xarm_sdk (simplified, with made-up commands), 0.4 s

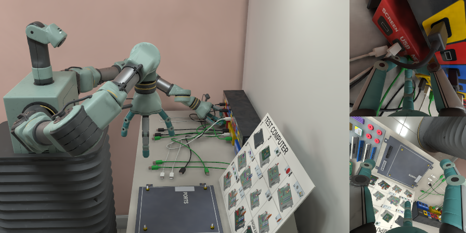R 388 -271 304, 0 0 -100, 0 100 0, 142, tips 0 -82 147, 71 41 147, -71 41 147. L 718 430 31, 83 -3 -56, 56 -3 83, 4, tips 0 5 141, 13 -2 145, -11 -4 144. Base. Camera 446 -1233 805, 2 91 -41, 100 -2 0
right.set_servo_cartesian([388.1, -270.6, 303.9, 180.0, -0.1, -180.0])
right.set_gripper_position(850)
right.move_thumb(0.0, -81.8, 146.7)
right.move_index(70.7, 40.8, 146.7)
right.move_middle(-70.7, 40.8, 146.7)
left.set_servo_cartesian([718.0, 429.9, 30.7, 124.3, -0.3, 87.6])
left.set_gripper_position(24)
left.move_thumb(0.0, 5.1, 141.3)
left.move_index(13.1, -2.3, 144.5)
left.move_middle(-10.8, -4.2, 144.0)
base.move(0.0, 0.0, 0.0)

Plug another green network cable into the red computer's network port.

right.set_servo_cartesian([389.4, -270.5, 303.5, 180.0, -0.1, -180.0])
left.set_servo_cartesian([712.7, 429.9, 36.2, 124.2, -0.3, 87.5])
left.set_gripper_position(158)
left.move_thumb(0.0, 22.1, 147.1)
left.move_index(19.8, -10.0, 146.9)
left.move_middle(-18.8, -11.8, 147.1)
base.move(0.4, 0.0, 0.0)
